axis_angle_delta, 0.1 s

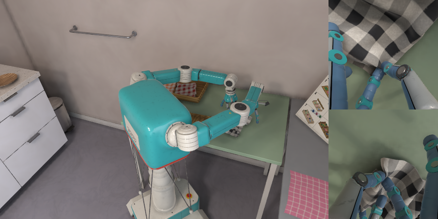R 606 -86 42, -5 10 -99, -99 -11 4, 0, tips 0 -5 123, 75 0 122, 0 5 121, -76 0 122. L 558 20 37, 3 -9 -100, -98 -21 -1, 0, tips 0 5 124, 81 0 120, 0 -6 124, -75 0 122. Base. Camera -340 -948 1095, 31 72 -62, 88 -46 -9

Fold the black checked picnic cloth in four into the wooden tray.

right position: -0.2 -0.1 0.6; rotation: 0.00 0.06 -1.00 1.0; thumb: 0.0 1.9 -1.3; index: 0.0 0.0 0.0; middle: 0.0 -2.4 -1.9; ring: 0.0 0.0 0.0
left position: -0.2 -0.1 1.0; rotation: -0.19 -0.25 0.95 2.1; thumb: 0.0 -2.4 -1.7; index: 0.4 0.0 -0.3; middle: 0.0 3.0 -2.5; ring: 0.0 0.0 0.0
base: 0.0 0.0 0.0
